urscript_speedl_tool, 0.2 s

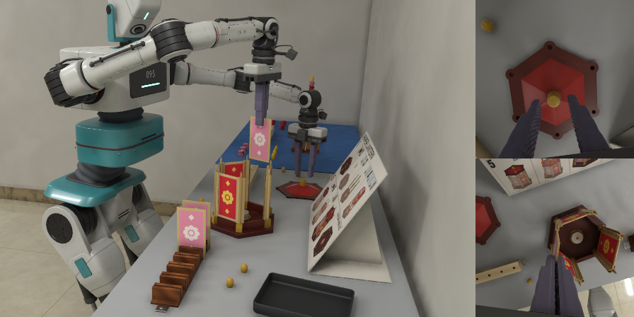R 75 261 1283, 0 100 0, -59 0 -80, 2. L 251 486 1509, 0 100 0, 80 0 -60, 40. Base. Camera 559, 1 28 96, 100 -3 0

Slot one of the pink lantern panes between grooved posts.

speedl(in_tool([-0.002, -0.001, 0.058, 0.00, 0.00, 0.00]), a=5) # right
rq_move(255) # right
speedl(in_tool([0.000, 0.000, 0.000, 0.00, 0.00, 0.00]), a=5) # left
rq_move(175) # left
set_base([0.000, 0.000, 0.00])
